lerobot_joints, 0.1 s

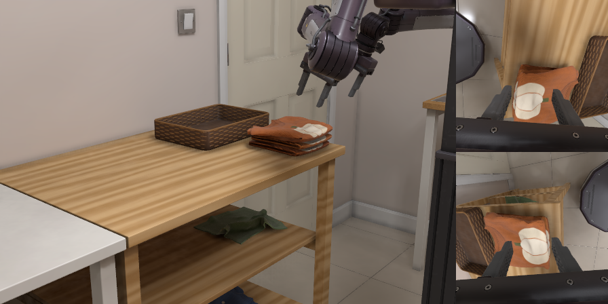R joints -10 43 -38 131 -34 -70 1, 323 -109 1012, 39 11 -92, -92 5 -38, 58. L joints 0 28 -40 124 -75 -85 37, 319 83 1013, 38 0 -92, 92 8 38, 61. Torso joints 947. Base. Camera -591 1471 1341, 63 -72 -29, -75 -66 -1
{"right_j1.pos": -9.7, "right_j2.pos": 43.4, "right_j3.pos": -37.7, "right_j4.pos": 130.6, "right_j5.pos": -34.1, "right_j6.pos": -70.4, "right_j7.pos": 0.5, "right_grip.pos": 53, "left_j1.pos": -0.3, "left_j2.pos": 28.1, "left_j3.pos": -40.4, "left_j4.pos": 124.1, "left_j5.pos": -74.9, "left_j6.pos": -85.4, "left_j7.pos": 37.3, "left_grip.pos": 55, "t1.pos": 947.5, "forward.pos": 0.0, "left.pos": 0.0, "turn_left.pos": 0.0}

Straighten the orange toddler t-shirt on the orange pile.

{"right_j1.pos": -12.7, "right_j2.pos": 38.7, "right_j3.pos": -31.7, "right_j4.pos": 128.7, "right_j5.pos": -38.1, "right_j6.pos": -69.9, "right_j7.pos": 2.3, "right_grip.pos": 53, "left_j1.pos": -1.2, "left_j2.pos": 28.6, "left_j3.pos": -38.4, "left_j4.pos": 123.2, "left_j5.pos": -68.5, "left_j6.pos": -82.7, "left_j7.pos": 33.6, "left_grip.pos": 55, "t1.pos": 947.5, "forward.pos": 0.0, "left.pos": 0.1, "turn_left.pos": 0.0}
